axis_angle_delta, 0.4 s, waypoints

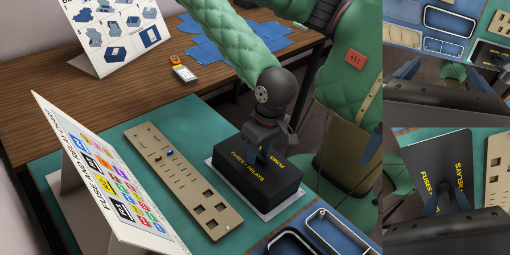R 608 2 87, 0 -1 -100, 100 -2 0, 40. L 615 283 279, 0 0 -100, 0 -100 0, 110. Camera 1098 324 686, -47 -57 -68, -79 61 3

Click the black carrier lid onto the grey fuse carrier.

right position: 0.0 0.0 4.9; rotation: -0.73 0.57 0.37 0.1
left position: 0.0 0.0 0.0
